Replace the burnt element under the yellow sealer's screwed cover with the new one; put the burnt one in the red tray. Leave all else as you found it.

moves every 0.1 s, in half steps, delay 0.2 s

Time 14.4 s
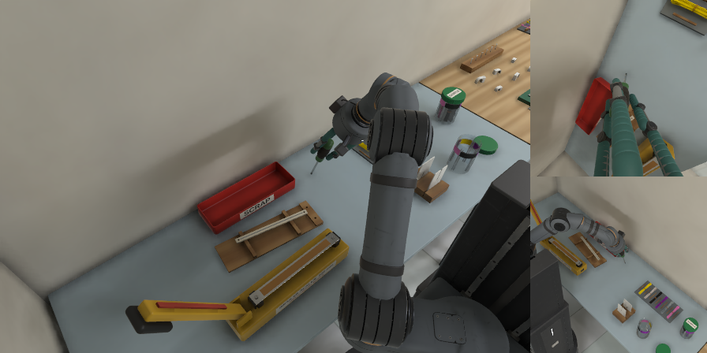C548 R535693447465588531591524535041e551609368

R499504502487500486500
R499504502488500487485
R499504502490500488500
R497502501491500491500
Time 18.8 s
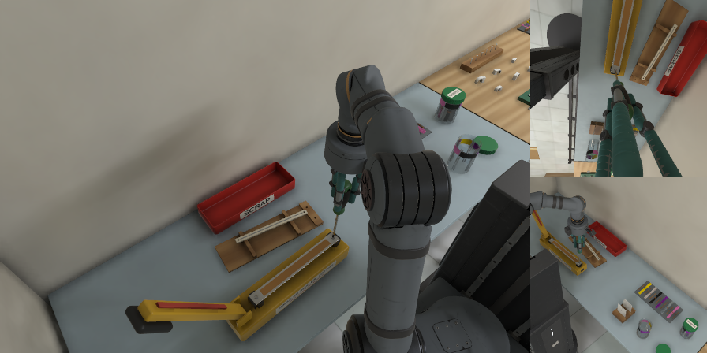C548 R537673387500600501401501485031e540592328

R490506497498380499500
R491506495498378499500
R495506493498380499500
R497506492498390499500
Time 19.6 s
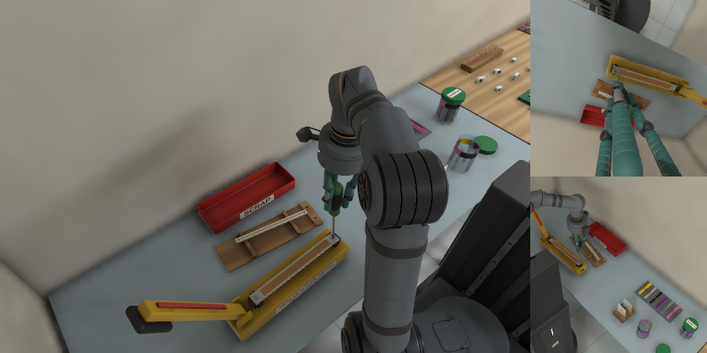C548 R534673386500600501518501402031e539592328

R500508496499454497500
R499506493499408497500
R500506491499390497500
R505506491498390499500
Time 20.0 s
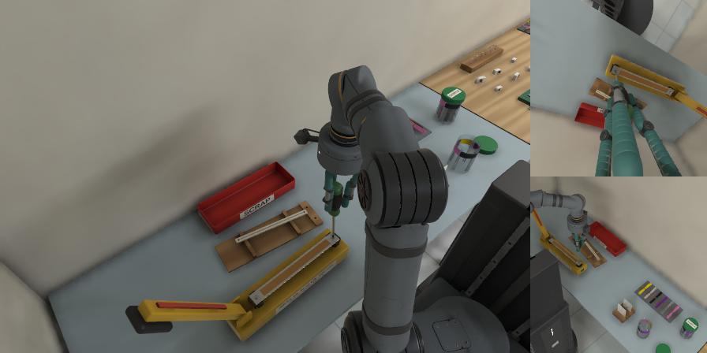C548 R534673386500600500535500406031e539592328

R506506492500390500500
R506506492499390497500
R507506495499390497500
R508506497499390497500
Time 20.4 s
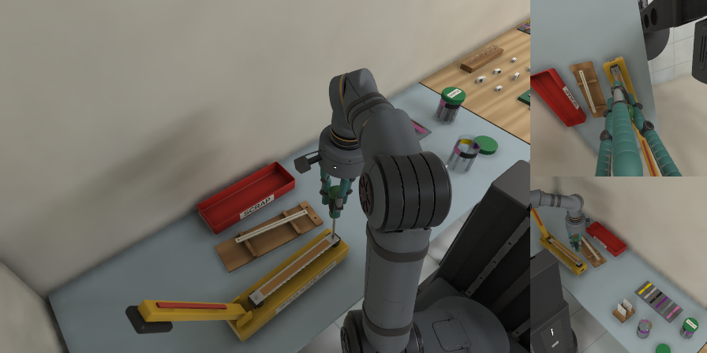C548 R534673384499600500592501461031e540591326

R510506498498390499500
R509506500501390498500
R509506500501388498500
R510506503501388498500
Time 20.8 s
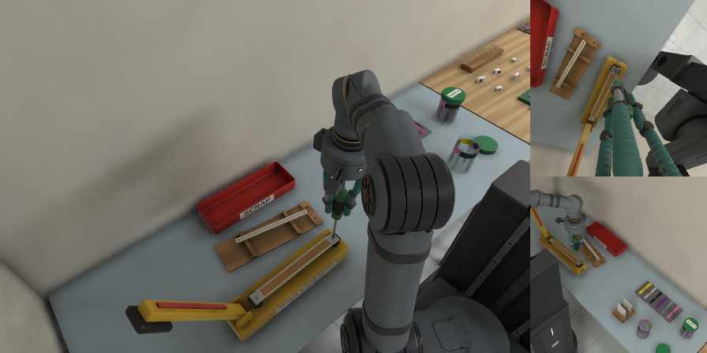C548 R536673383500600500591500541031e540590325

R508506506500390500500
R507506508500390500500
R505506507501390498500
R503506508501390498500
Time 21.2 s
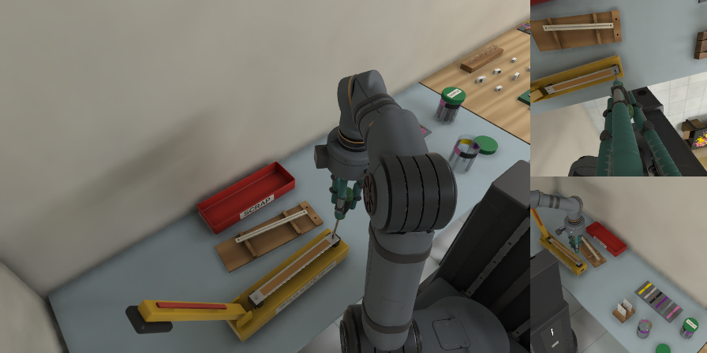C548 R538673383500600500531500595031e540590325

R502506510501388498500e501506507
R500506509500398500500e502508505
R500506504500436500500
hold
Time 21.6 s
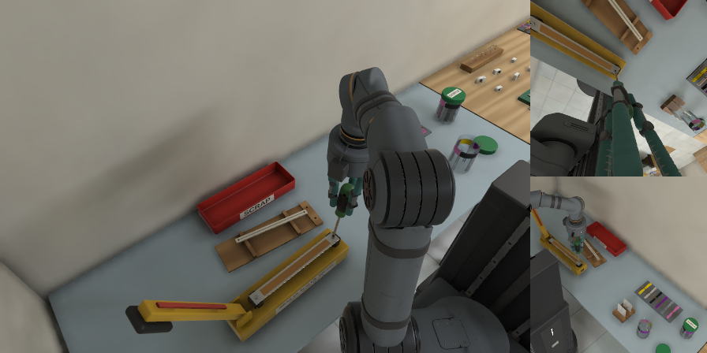C548 R539673385500600500451500587031e541590327

hold
hold
R499498497500516500500
R499492497500538500500
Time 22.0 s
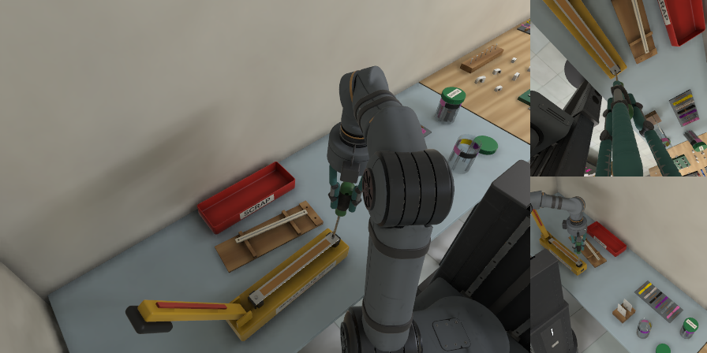C548 R539673385500600500429500570031e541591327

R498492495500572500500
R497496492500602500500
R496500491500614500500
R494500490499616502500
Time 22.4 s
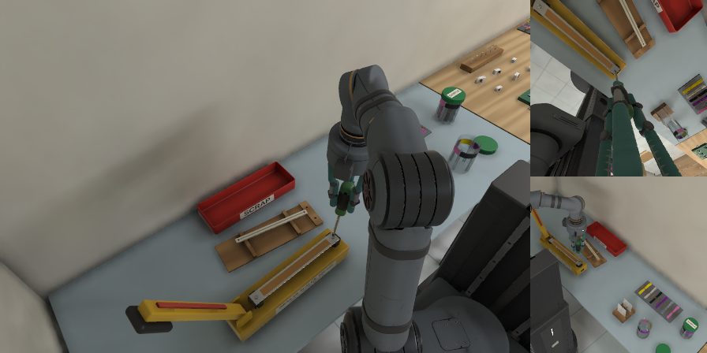C548 R539672385500600500453500588031e541591326

R492500494499618502500
R491500495500620500500
R489500499500618500500
R491500500502618501500
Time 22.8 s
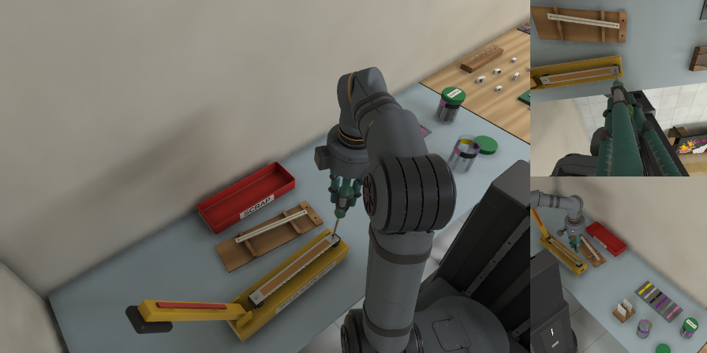C548 R537672383500600500537500593031e540590325

R492498503502618501500
R491498504502620501500
R492500507500620500500
R494500508499618502500
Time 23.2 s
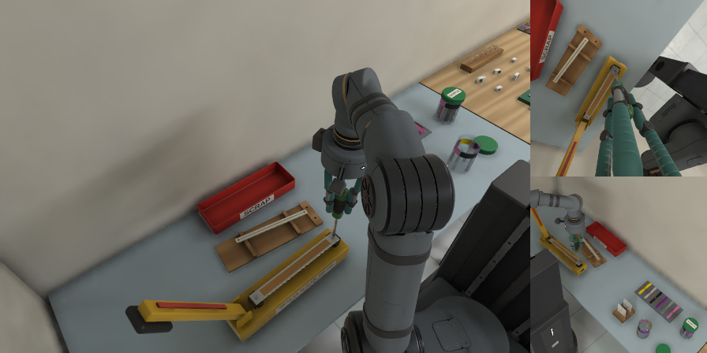C548 R535672383500600500596500530031e540591324

R495500509502618501500
R498500508502618501500
R500500509502618501500
R502500510502620501500
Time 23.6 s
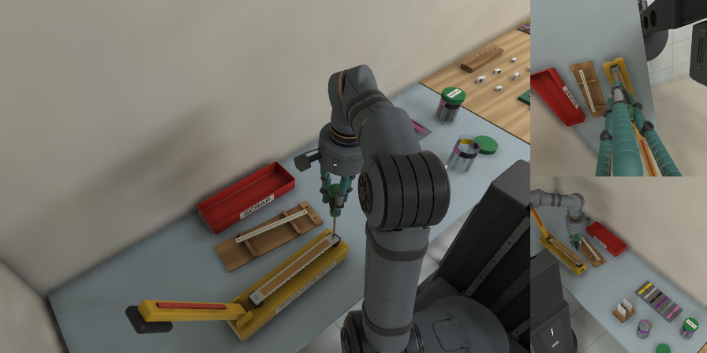C548 R534672385500600500583500444031e539591326

R503500511500620500500
R507498508500618500500
R508500506500618500500
R509500505502614501500
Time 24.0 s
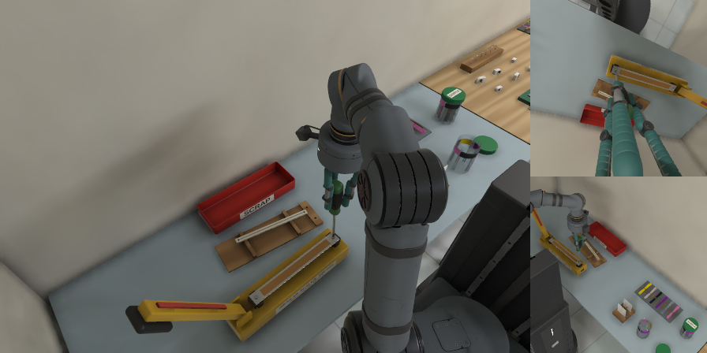C548 R534672387500600500507500400031e539592328

R506500501500588500500
R504498500500558500500
R502500501500528500500
R500500500500508500500
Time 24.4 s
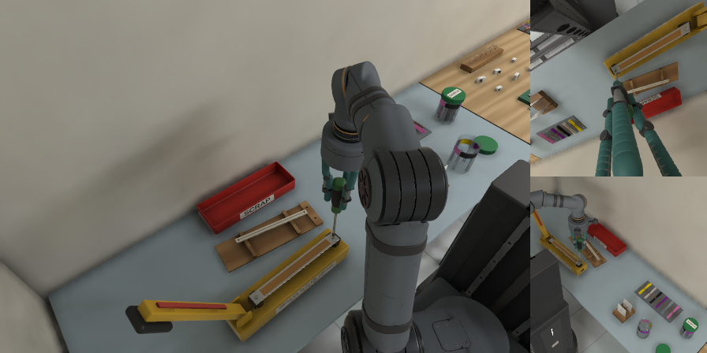C548 R536672388500600500434500425031e540592329

hold
R500500500500500500500
hold
R500506500500498500500
R500510500500486500500
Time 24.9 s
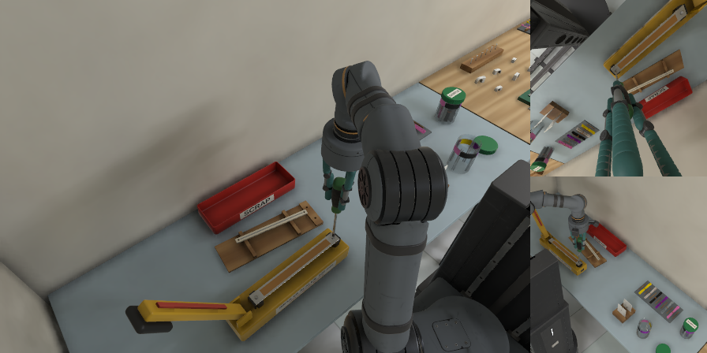C548 R536672388500600500425500434031e540592329

R496508500500448500500
R492504498500408500500
R490504497498388499500
R491504495500384500500
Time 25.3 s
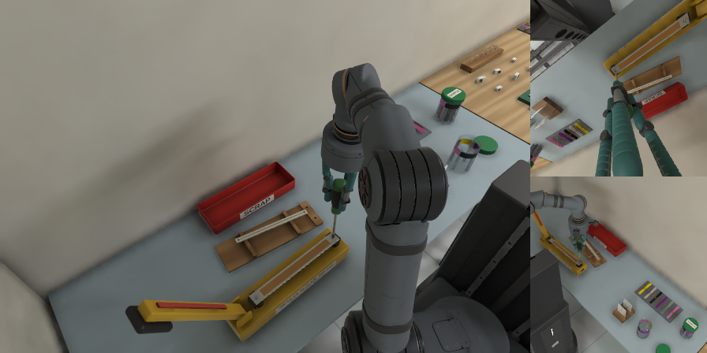C548 R536673388500600500437500422031e540592329

R493504492500384500500
R496504491500384500500
R498504490500382500500
R500504491498384499500
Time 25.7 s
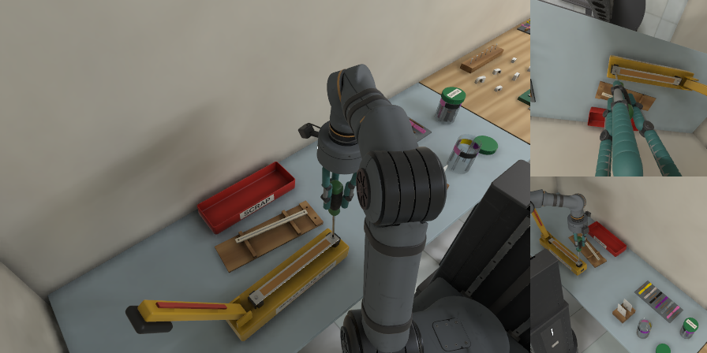C548 R534673386500600500516500401031e539592328

R502504492498384499500
R503504490498384499500
R505504491500384500500e505506491
R506504492500384500500e505508494
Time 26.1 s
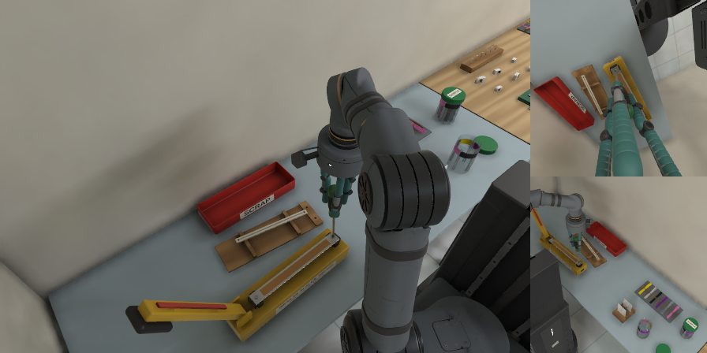C548 R534673384500600500586500449031e539591326

R507504495500382500500e503500495
R508502497498384499500
R509502500498384499500
R509502500500384500500
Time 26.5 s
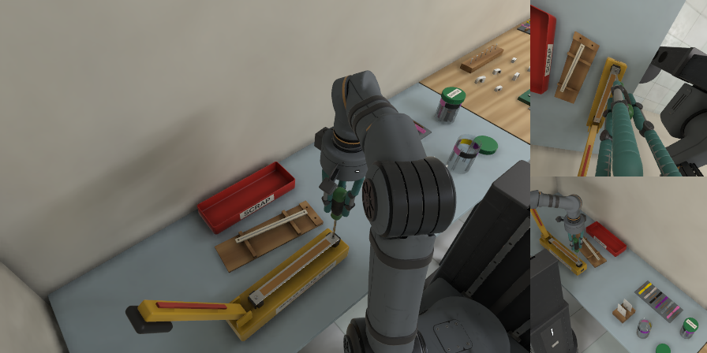C548 R535673382500600501594500533031e540591324

R508502502500384500500
R508502506499382497500
R507502508499384497500
R505502507500386500500
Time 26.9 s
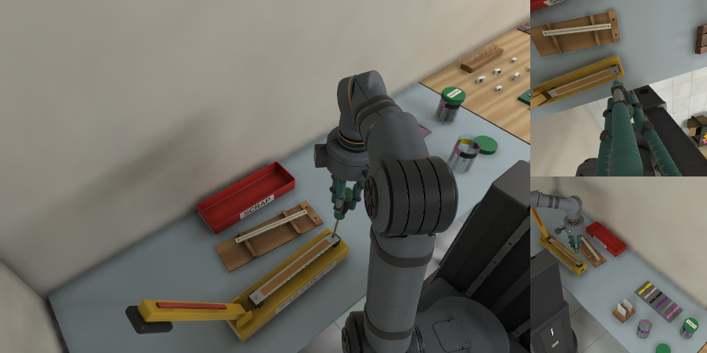C548 R538673383500600501536499593031e540591324

R504502509500386500500
R503502508500396500500
R500496504500450500500
R499490497500512500500
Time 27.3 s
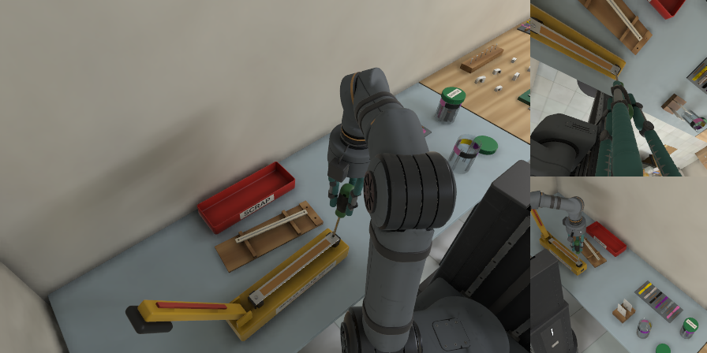C548 R539673385500600500452500588031e541591326

R497488492500566500500
R497494492500602500500
R496500491500616500500
R493500492500618500500
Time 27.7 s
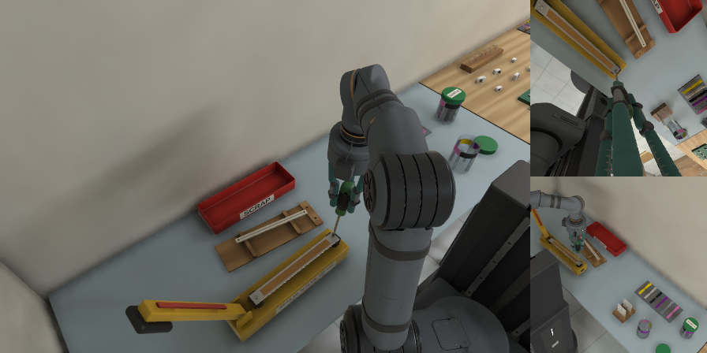C548 R539671384500600500452500588031e541590326

R492500494500618500500
R490500497499618502500
R489500499499618502500
R488500501500620500500
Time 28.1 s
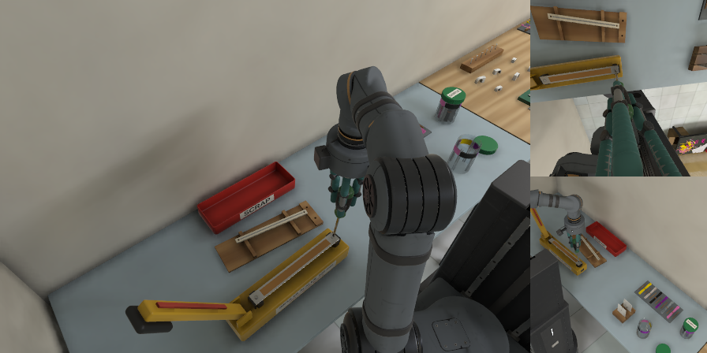C548 R538672383501600500527500596031e540590324

R489500503502618501500
R491500504502618501500
R495500506502618501500
R495500509500618500500
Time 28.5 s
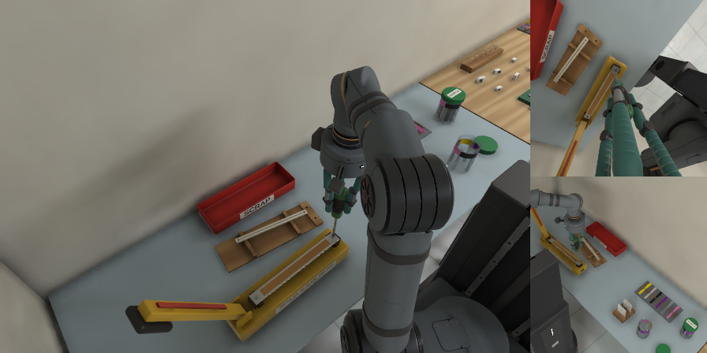C548 R535672383500600500596500529031e540591324

R495498511502620501500
R496498512502620501500
R500500509501618503500
R503500511501618503500
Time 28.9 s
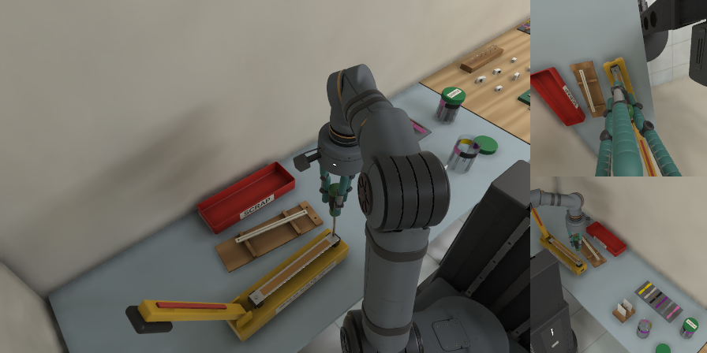C548 R534672385501600500583500444031e539591326

R506500510500618500500
R508500506500620500500
R508500506500620500500
R509498505500612500500
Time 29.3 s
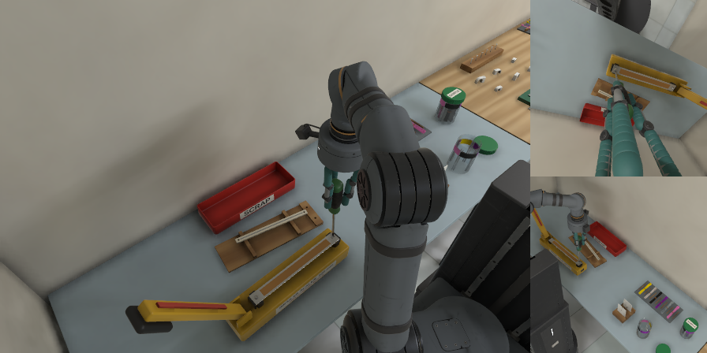C548 R534672387500600500508500400031e539592328

R508498502500586500500
R504500500500558500500
R503500499500530500500
hold
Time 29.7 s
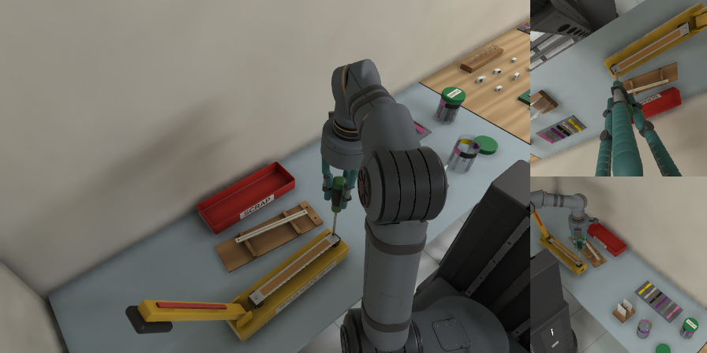C548 R536671388500600500434500425031e540592329

hold
hold
R499508502500496500500
R499514502500486500500
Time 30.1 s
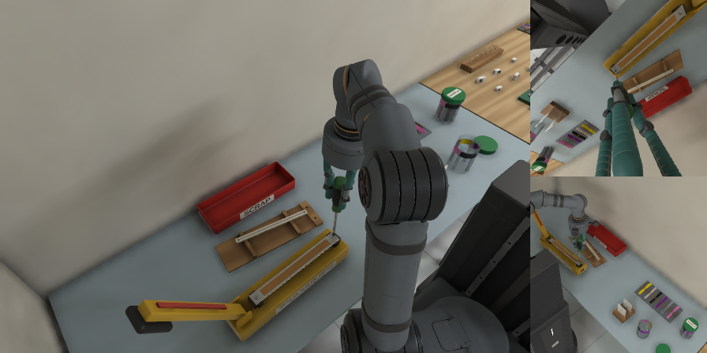C548 R536671388500600500425500434031e540592329

R496512500500448500500
R494504499501408498500
R490504497501388498500
R491504495501384498500
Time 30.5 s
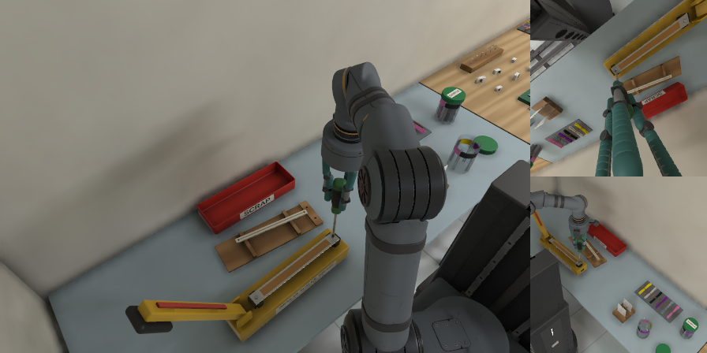C548 R536673388500600500438500422031e540592330

R494504495500384500500
R496504494500384500500e502506492
R497504492500384500500
R499504488502384501500
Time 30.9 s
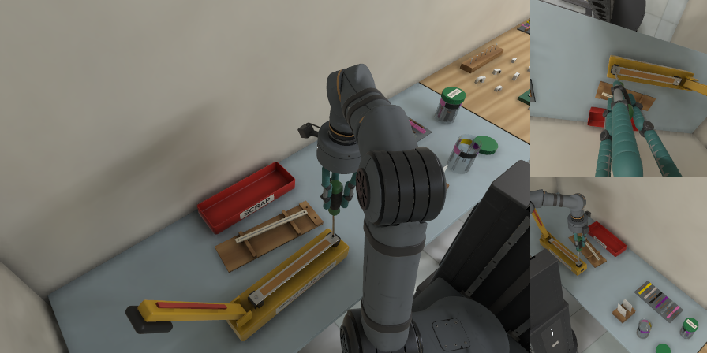C548 R534673387500600500517500401031e539592329

R501504489501382498500
R504504493501382498500
R505504494500382500500
R507504495500384500500
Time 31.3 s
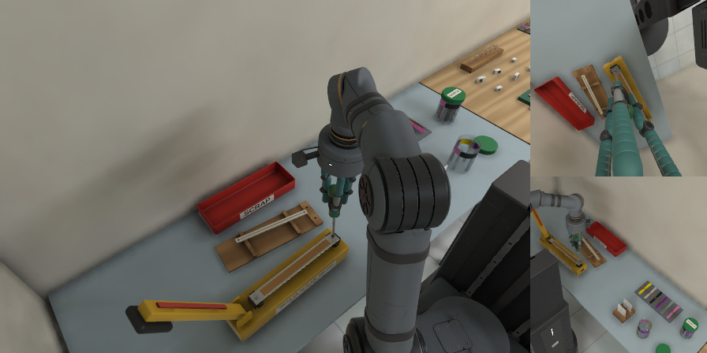C548 R534673384500600500586500449031e539592326

R509504496501384498500
R510504498501384498500
R511504501500384500500
R510504503498384499500
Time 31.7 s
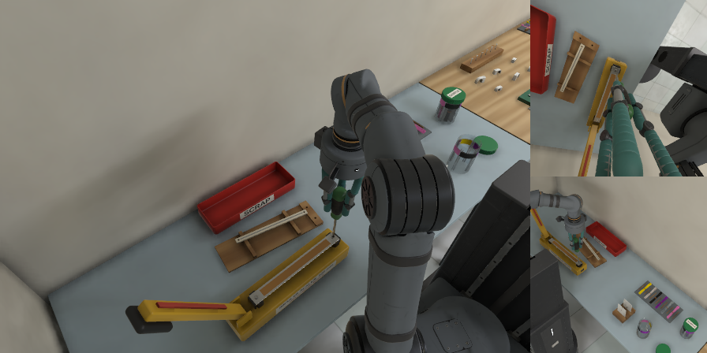C548 R535673383500600500595500533031e540591324

R509504505501384498500
R509504505501384498500
R508504506501384498500
R506504510501384498500
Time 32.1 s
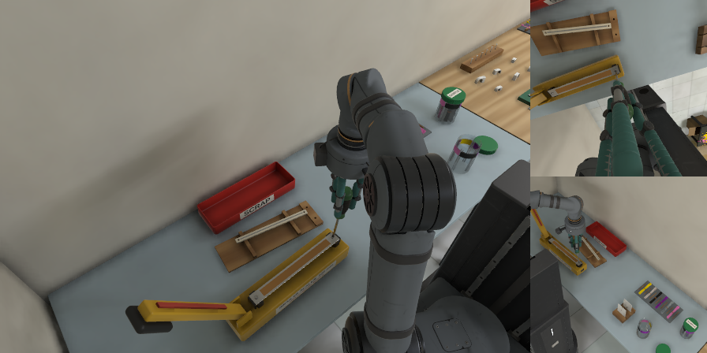C548 R538673383500600500536500593031e541591325

R503504511501384498500
R502502510501394498500
R500496504501448498500
R501490498501512498500
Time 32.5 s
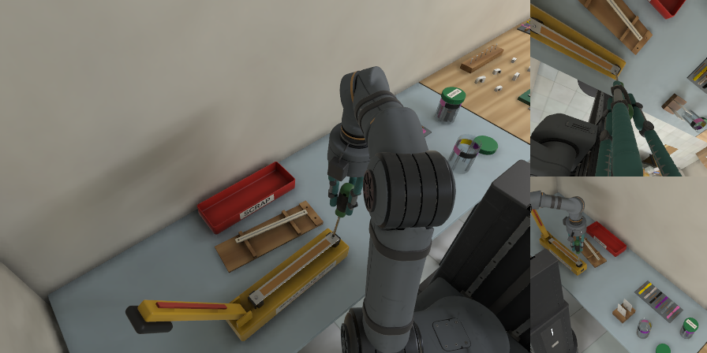C548 R539673385500600500452500588031e541591327

R499490493502566501500
R497494492502602501500
R496498491500616500500
R493500492500618500500
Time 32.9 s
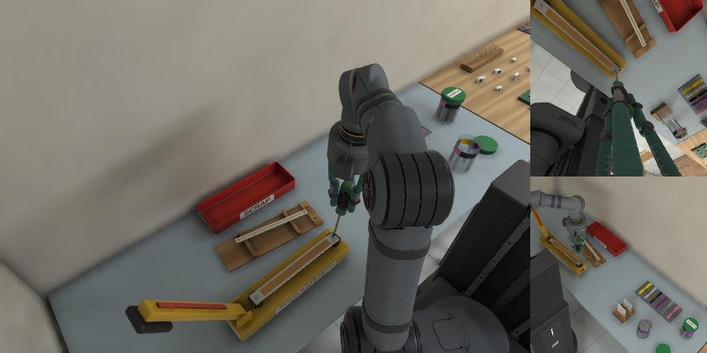C548 R539672385500600500452500588031e541590326

R490502493499616502500
R489500495499618502500
R489500499499620502500
R490500502500620500500
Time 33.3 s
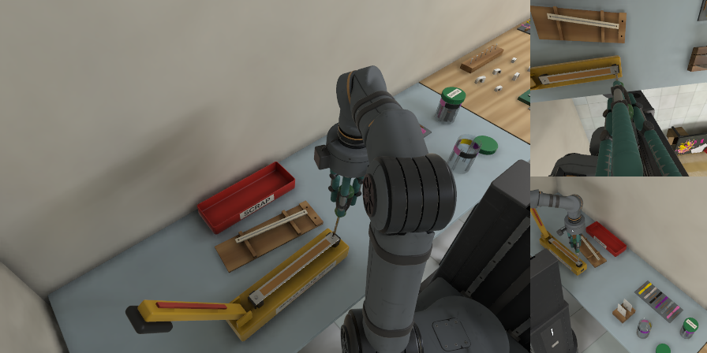C548 R537671383500600500536500593031e540590324

R489500503502618501500
R490498506502618501500
R492498507502620501500
R494500508500618500500
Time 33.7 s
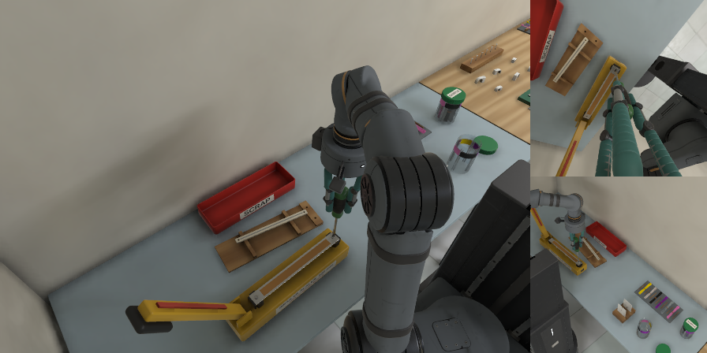C548 R535672383500600500595500530031e540591325

R495500509500618500500
R499500511502620501500
R501500512502620501500
R502500510502618501500
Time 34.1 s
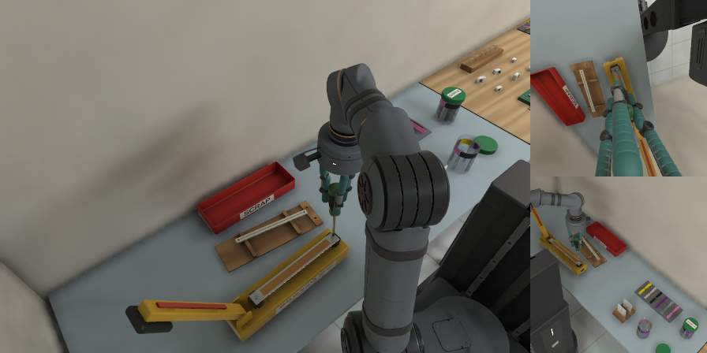C548 R534671385501600500583499444031e539591327

R504500509502618501500
R507500508502618501500
R510498507500620500500
R509498505500614500500
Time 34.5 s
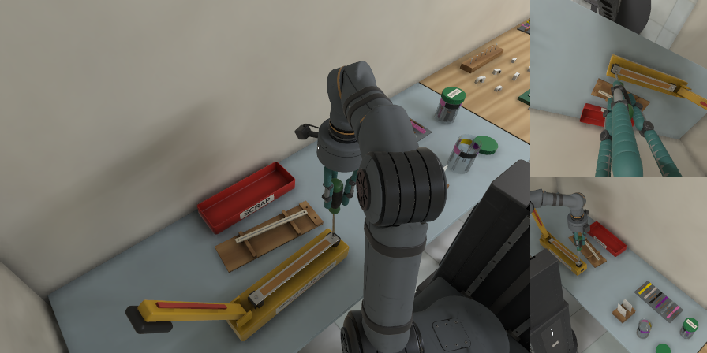C548 R534672387500600500509500400031e539592328

R508500502500588500500
R504500500500556500500e503506499
R503500499500528500500
hold
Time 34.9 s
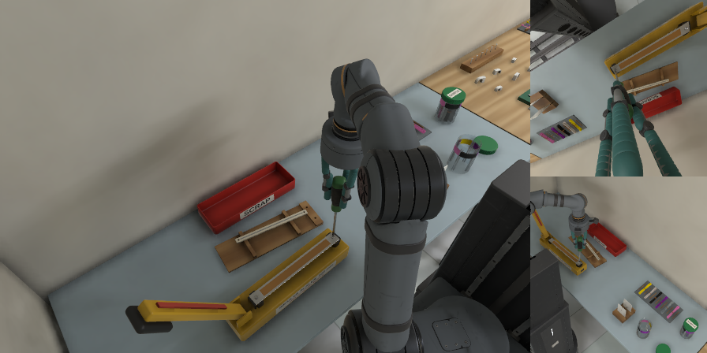C548 R536672388500600500434500425031e540592329

hold
R500500500500500500500
hold
hold
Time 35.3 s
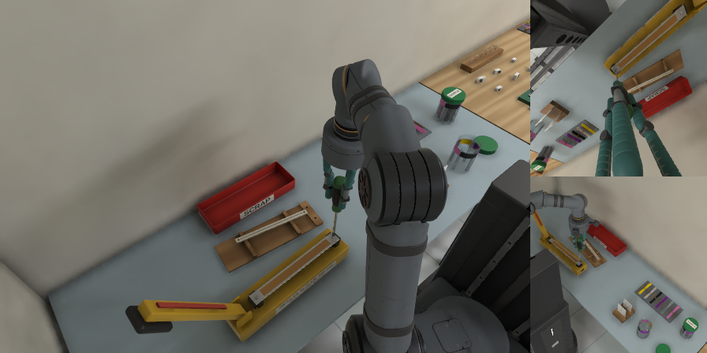C548 R536672388500600500425500434031e540593329

R499506502500498500500
R499512502500486500500
R496510500500446500500
R493504501500408500500
R490502497500388500500
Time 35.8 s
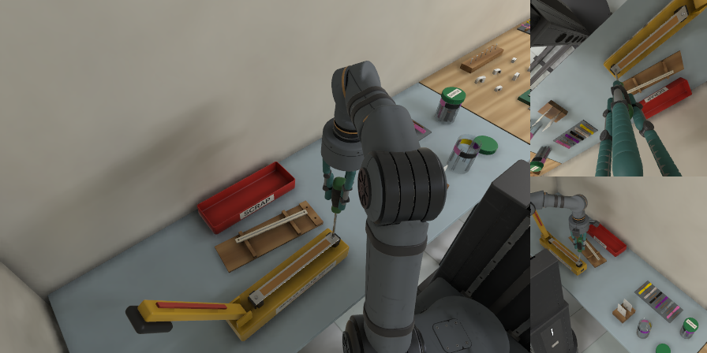C548 R536673388500600500428500431031e540593330

R491502495500384500500
R492502494502384501500
R495502493502384501500
R497502492500384500500
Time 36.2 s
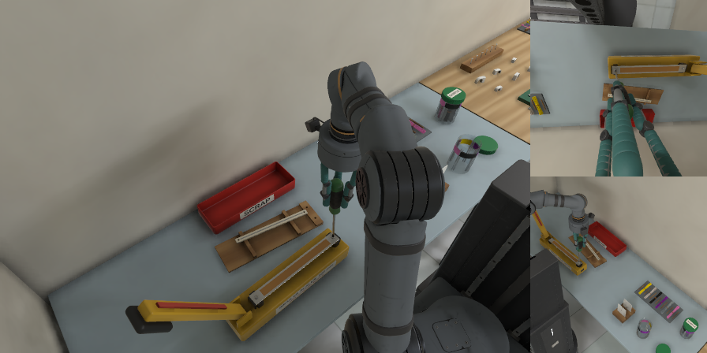C548 R534673387500600499496499400031e539593329

R497502492500384500500
R500502491502384501500
R502502492502384501500
R504502493500384500500
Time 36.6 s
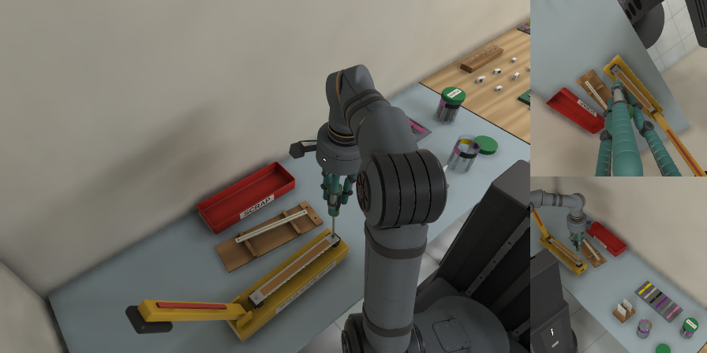C548 R533673385500600499573499432031e539592327

R505502494500382500500
R509502496500382500500
R508502497500384500500
R509502500500384500500
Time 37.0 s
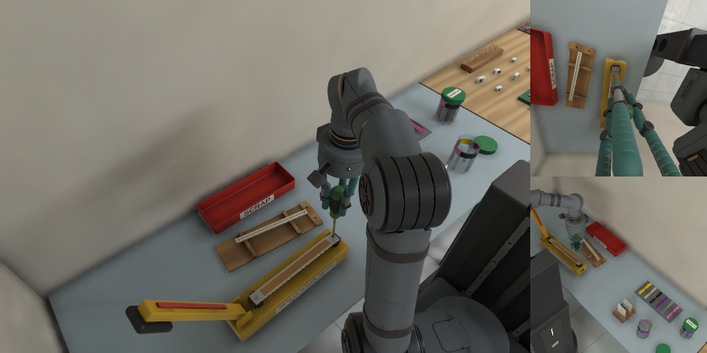C548 R534673383501600500599499512031e540591325

R511502501500382500500
R510502503502384501500
R509502505500384500500
R507502508501384498500
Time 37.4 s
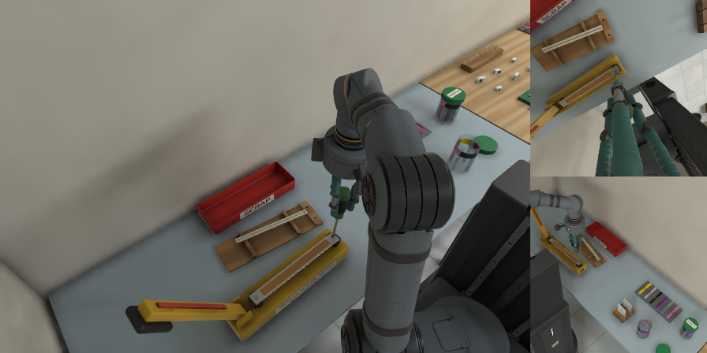C548 R537673383500600500555500583031e540590325

R504502509501384498500
R504502509500386500500
R502500510500396500500e502508505
R500494504500450500500
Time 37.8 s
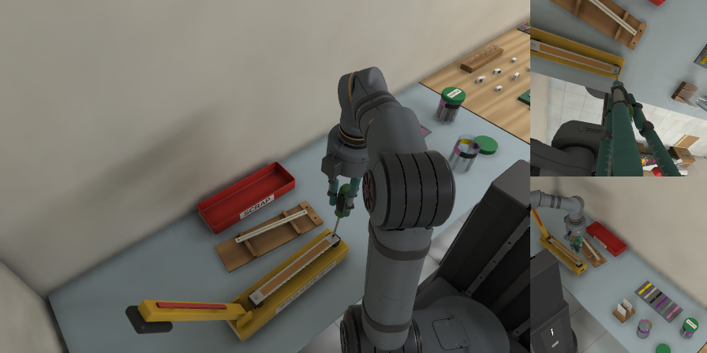C548 R538673384500600500472500596031e540590326

R499488497503514499500
R499490493502568501500
R498496490500602500500
R493500492500614500500
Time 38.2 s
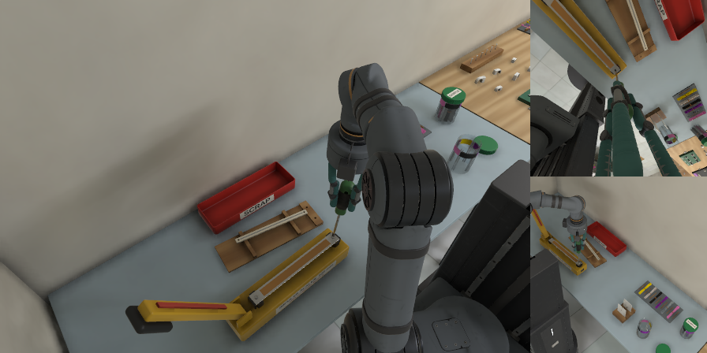C548 R539672385500600500438500579031e541591326

R490500493500618500500
R490500493499618502500
R491500495501618503500
R489500499502620501500
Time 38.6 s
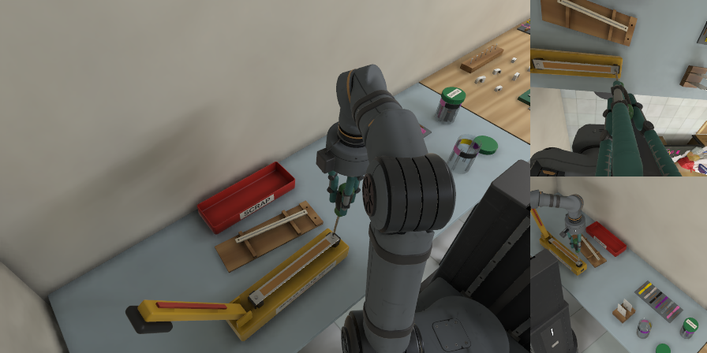C548 R537671383501600500516500599031e540591325

R488500501500620500500
R489500503500618500500
R492500507502618501500
R494498508502618501500
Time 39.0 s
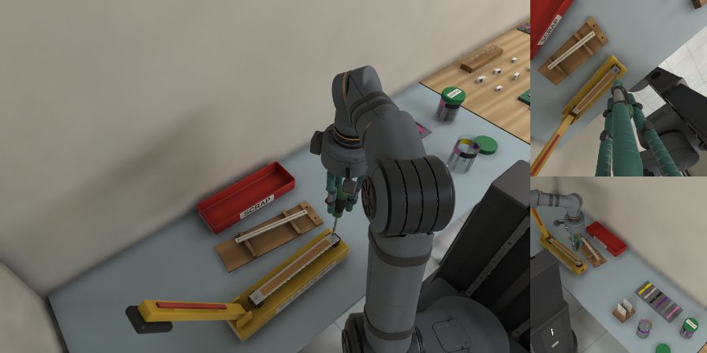C548 R535671383500600500587500550031e540591324

R493498510501618503500
R496500512501618503500
R499500511500618500500
R502500510500620500500
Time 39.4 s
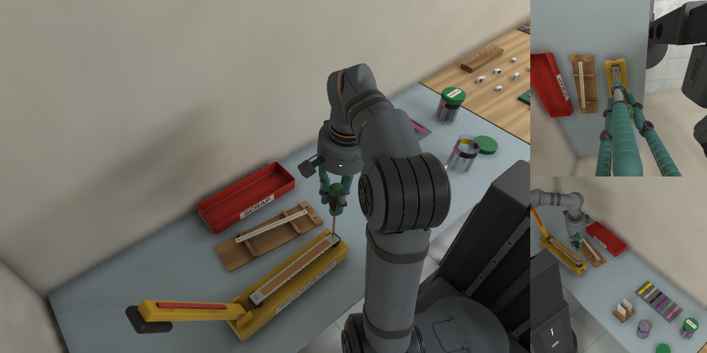C548 R534671384500600500593500464031e539591326

R503500511502618501500
R506500510502620501500
R507498508500618500500
R511498505500620500500
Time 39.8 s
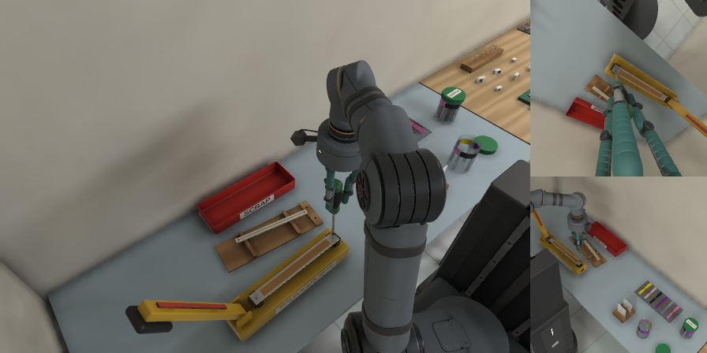C548 R534671387500600500530500405031e539592328

R510500503500614500500
R508500502500588500500
R504500500500558500500
R503500499500528500500
